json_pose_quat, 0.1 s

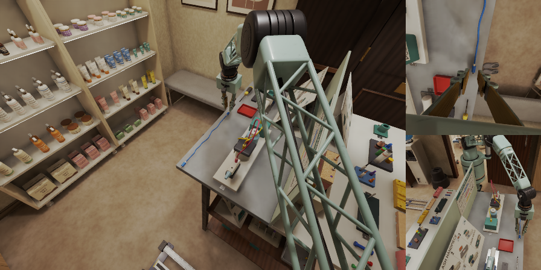R 887 636 76, 19 0 -98, -1 100 0, 28. Base. Camera 45 255 808, 55 38 -74, 57 -82 0
{"arm": {"position": [0.887, 0.636, 0.076], "rotation": [0.094, -0.004, 0.996, 0.000], "gripper": 0.028}, "base": [0.000, 0.000, 0.000]}

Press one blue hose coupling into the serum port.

{"arm": {"position": [0.883, 0.636, 0.048], "rotation": [0.096, -0.004, 0.995, 0.001]}}
